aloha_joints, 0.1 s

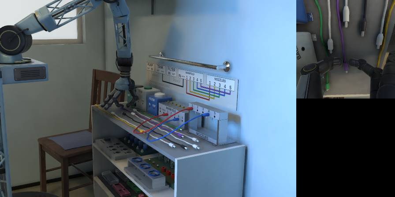R joints 28 57 39 112 117 -37 61, 649 28 22, -2 0 -100, -99 12 2, 14, tips 0 -20 158, 30 124 158, 0 18 160, -30 125 157. Torso joints 540. Camera -273 -1701 491, 52 83 -21, 85 -53 0
[0.491, 0.999, 0.679, 1.961, 2.038, -0.638, 1.067, 0.09, 0.000, -0.020, 0.158, 0.030, 0.124, 0.158, 0.000, 0.018, 0.160, -0.030, 0.125, 0.157, 0.540]

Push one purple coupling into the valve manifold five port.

[0.471, 1.017, 0.663, 1.952, 2.021, -0.623, 1.087, 0.09, 0.000, -0.020, 0.158, 0.030, 0.125, 0.157, 0.000, 0.018, 0.161, -0.030, 0.124, 0.157, 0.540]
